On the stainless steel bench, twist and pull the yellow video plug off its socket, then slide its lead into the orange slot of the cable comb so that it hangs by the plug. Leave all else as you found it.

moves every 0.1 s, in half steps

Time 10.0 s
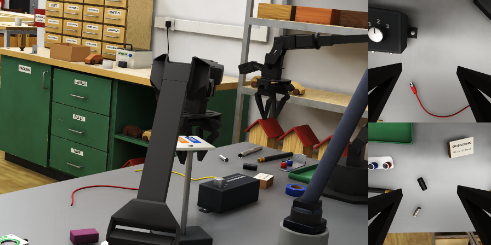C512 R567581677502600499444500417066 L511593586500600498443498418066

R497492502502500503497 L500476504506500499500
R488496488501502506500 L489468497
R477504469502504511495 L471456487
R461514437500504516500 L443438473
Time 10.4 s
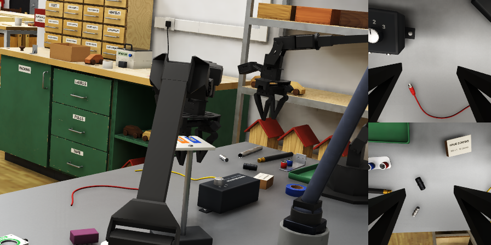C512 R565582675500600500443500418058 L510593585500600496443497418066

R443524406500506523495 L412416461
R433530386500506528500 L392408450
R428536378501508530494 L383412443510498501500
R429540375498506529500 L380422438
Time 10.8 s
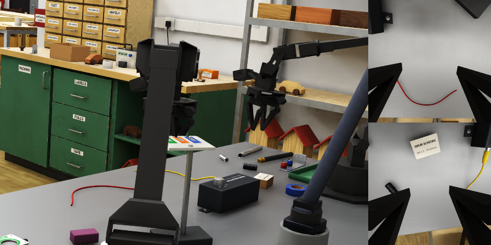C512 R555587658487599500439492421047 L494584577500600497443498418066

R429546375499506526496 L380434434
R428550378499506526500 L378444430
R427550376501506525500 L377452429
R432548384500506523500 L387458434506498503500
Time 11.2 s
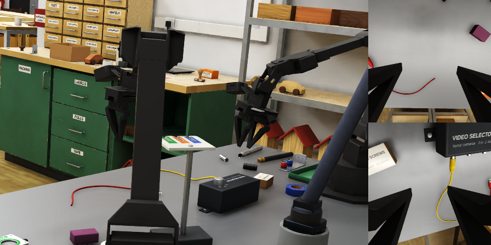C512 R544596639474597501436483425043 L476579567500600497443498418066

R440544398499504519497 L401462442
R450532423500502516500 L424466454
R458518444499500514500 L445468465
R468506461 L465470476
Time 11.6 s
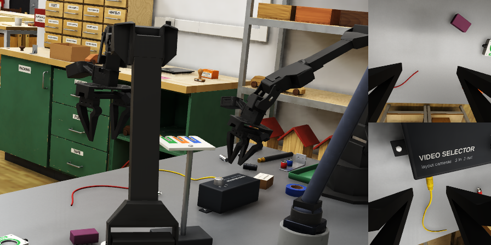C512 R539603628469595502436480426040 L464578560500600497444498417066

hold
L491474493
hold
R486486492499500505497
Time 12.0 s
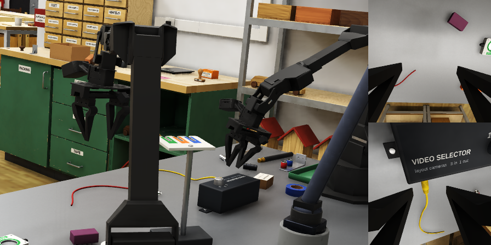C512 R538604626468595502436479426040 L462578559500600497444498417066

R488496500499500505497
R487510510500498504496
R483532519502496503500
R480554528502496503496
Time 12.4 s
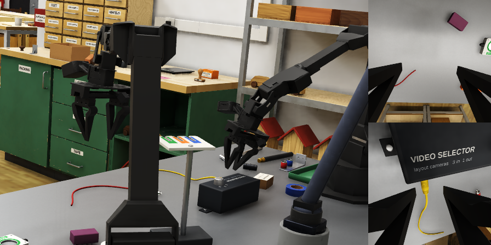C512 R536607627467594502437479425029 L462578559500600497444498417066

R475558524
R475552517
R479538508
R484526505
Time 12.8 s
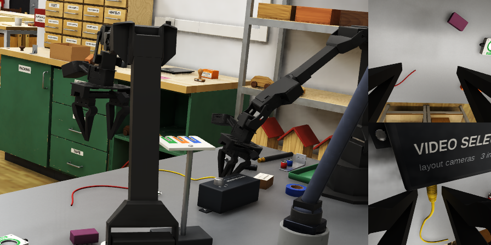C512 R533616630466594501438479424029 L462578559500600497444498417066

hold
hold
hold
R495498503499502503471
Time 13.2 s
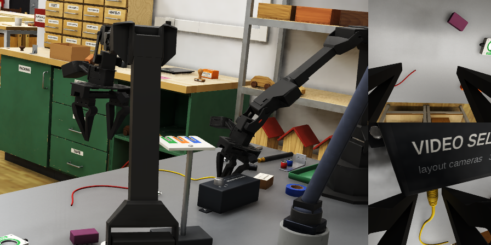C512 R533617630466594501438479424029 L462578559500600497444498417066

hold
hold
hold
hold
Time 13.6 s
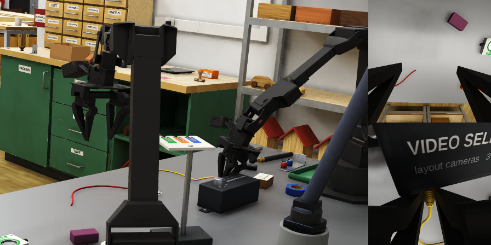C512 R532617629465594501439478424010 L462578559500600497444498417066

hold
R492490507512502493500
R486484508524502486500
R484482512533504478500
R482482517537504476500
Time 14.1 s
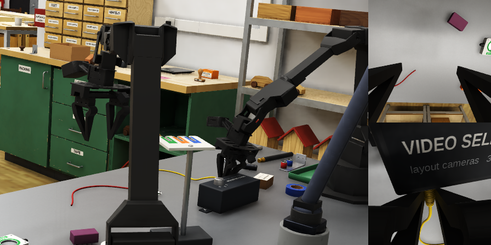C512 R532616630472596510437490423010 L462578559500600497444498417066

R481482523539506475500
R480484526539506475500
R480484528535506477500
R479486531526506485500
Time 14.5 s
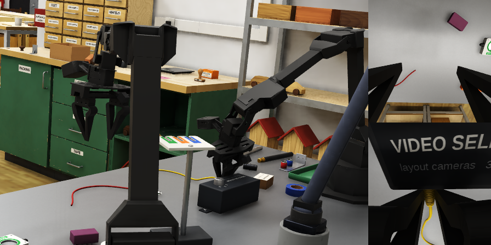C512 R532616630488595529437516424011 L462578559500600497444498417066

R480484537508508502500
R479482543491508519500
R475480547477508532500
R471478549468508540500
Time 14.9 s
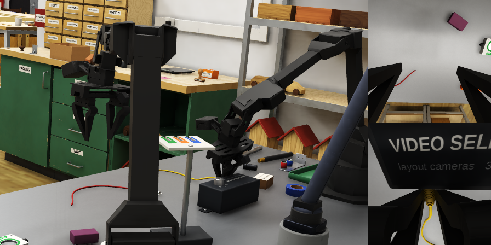C512 R532616630487595528437514424011 L462578559500600497444498417066

R469476553464510542500
R465472558464512545500
R462470562464514545500
R459466564466514545500
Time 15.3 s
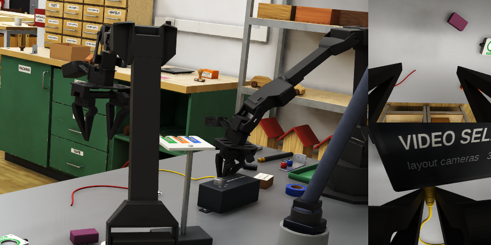C512 R532617630471595508437487423011 L462578559500600497444498417066

R458464567473516541500
R456462568481518534500
R468466556488516523500
hold
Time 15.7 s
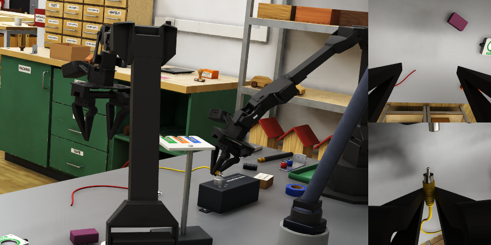C512 R527614638456590499435468431010 L462578559500600497444498417066

R494480497496498509500
hold
hold
hold
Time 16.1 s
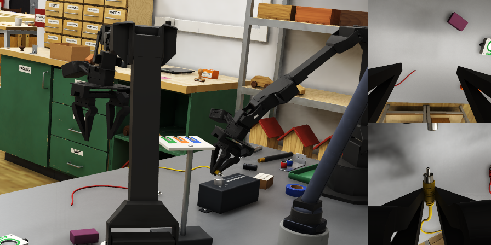C512 R527614638455589498436466431010 L462578559500600497444498417066

R491466496493504504500
R488448488484510500500
R482424478473516497500
R474400467463520496500
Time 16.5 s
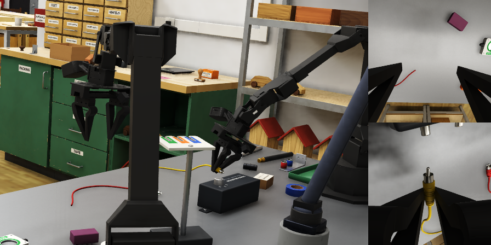C512 R527611636458591494432465435010 L462578559500600497444498417066

R472388461458522495500
R473382458455524494500
R473380458455524494500
R471380454455524494500
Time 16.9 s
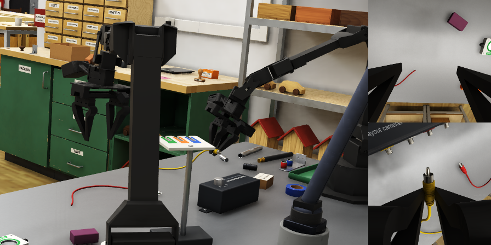C512 R525598630463591479422458453010 L462578559500600497444498417066

R469384451455526494500
R465388449455526494500
R465396444455524494500
R462408439454524492500
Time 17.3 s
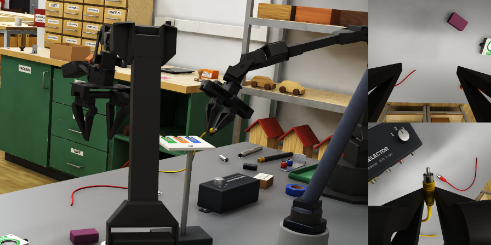C512 R521584622465586463414455475010 L462578559500600497444498417066

R460420433454524490500
R456430426454524490500
R458436416454522490500
R458444404453522491500
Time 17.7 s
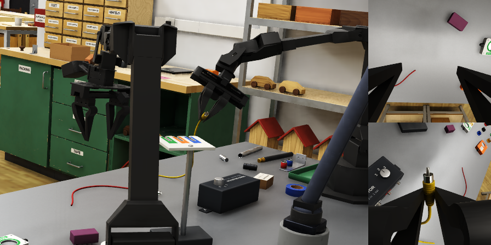C512 R516575612466579448409459498010 L462578559500600497444498417066

R455450399453522491500
R452454398454522492500
R452456398455522491500
R453456400454522490500
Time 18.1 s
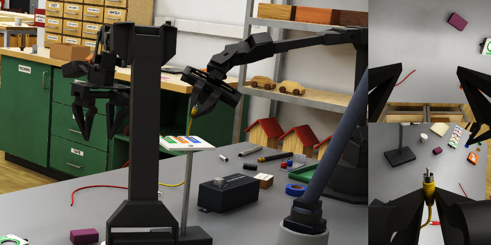C512 R510571597465567435407469518010 L462578559500600497444498417066

R452456398453522491500
R452456398453522491500
R452454398453524491500
R453454400454524490500
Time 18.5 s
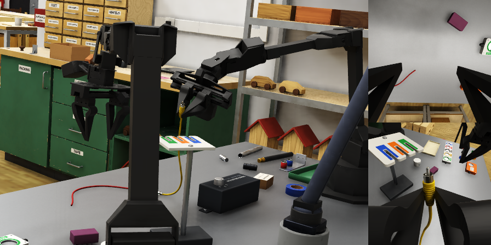C512 R503568582461554426408483536010 L462578559500600497444498417066

R459454410458520492500
R464456424464516494500
R473460442472512496500
R479464457478510499500
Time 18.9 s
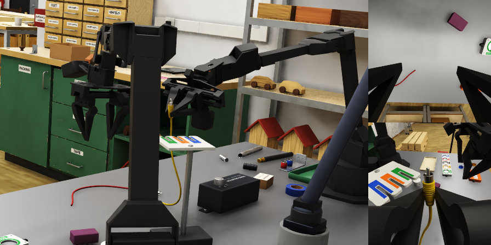C512 R497566570456543421412497547010 L462578559500600497444498417066

hold
R492470482490504503500
hold
R496470493
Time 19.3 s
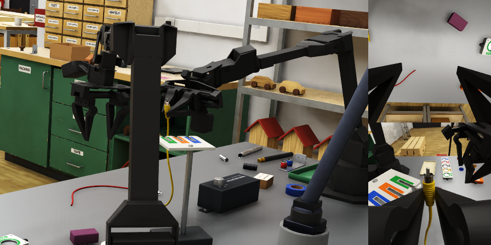C512 R496566567455540420413500549010 L462578559500600497444498417066

R498470492
R500474484
R503480473
R507488456498500504500
R510492446
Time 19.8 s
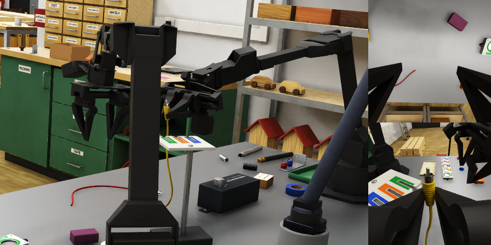C512 R496567565454540420413500550010 L462578559500600497444498417066

R511490445
R508486451498500504500
R506480464
R502476476
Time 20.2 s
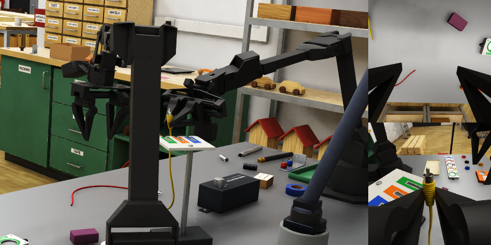C512 R498569558455541421413501550010 L462578559500600497444498417066

R500474484
R498472489
hold
hold
R505474488
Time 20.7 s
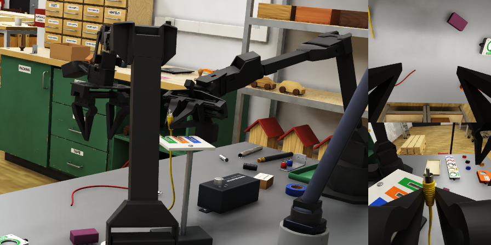C512 R499569557455541421413501550010 L462578559500600497444498417066

R511476484498500504500
R518480475
R523484468497498502500
R523482463
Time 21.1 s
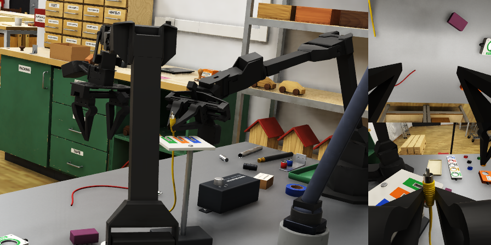C512 R500570554455541421413500550010 L462578559500600497444498417066

R518478459
R516478460
R513476460496500505500
R513476462
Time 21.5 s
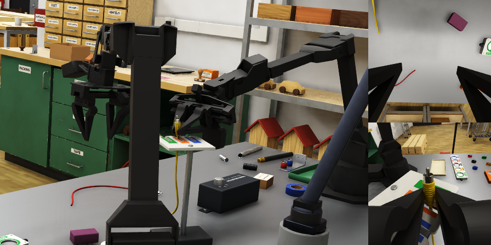C512 R503571549455541421413501550010 L462578559500600497444498417066

R511478468
R510482473
R507482480
R505482485498498504500
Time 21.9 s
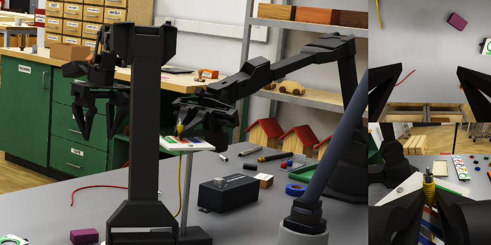C512 R504571546455540420413501550010 L462578559500600497444498417066

hold
hold
R503478494498500504500
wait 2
R503478494498500504523
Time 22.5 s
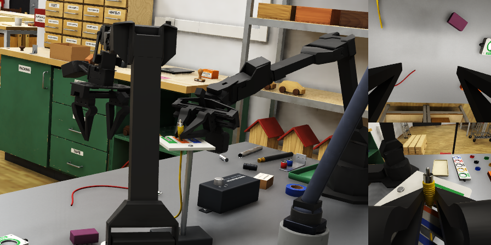C512 R504572546455540421413500550010 L462578559500600497444498417066

hold
hold
hold
hold
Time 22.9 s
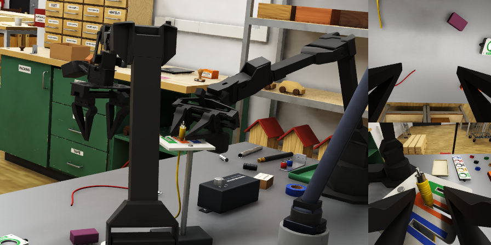C512 R504572546454541421413500550033 L462578559500600497444498417066

hold
R502474496497500502504
R508462509496500505500
R514448524494500506515
R525434546
R532416562495500508527
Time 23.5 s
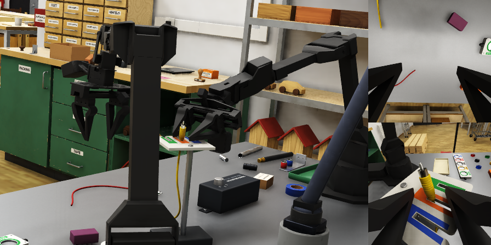C512 R506571548455541421413501549042 L462578559500600497444498417066

R534412573
R535414572497502506515
R532422562496502505500
R528430551
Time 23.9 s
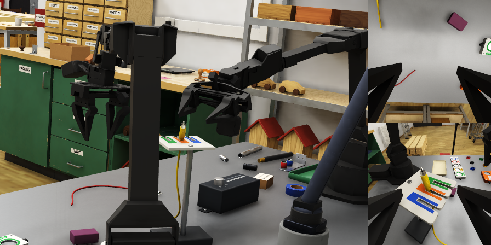C512 R511563558455541421413500550066 L462578559500600497444498417066

R520444534
hold
hold
hold
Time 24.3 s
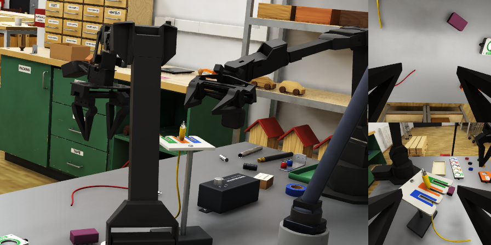C512 R513561561455541421413500549066 L462578559500600497444498417066

hold
hold
hold
hold
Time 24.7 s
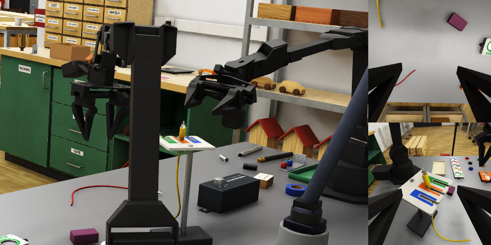C512 R513561561455541421413500549066 L462578559500600497444498417066

hold
hold
hold
hold
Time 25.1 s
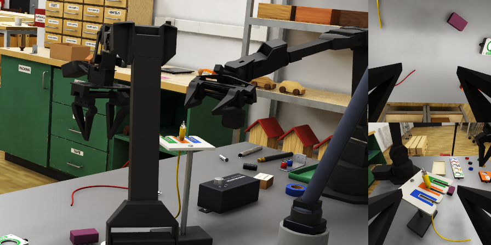C512 R513561561455541421413500549066 L462578559500600497444498417066

done
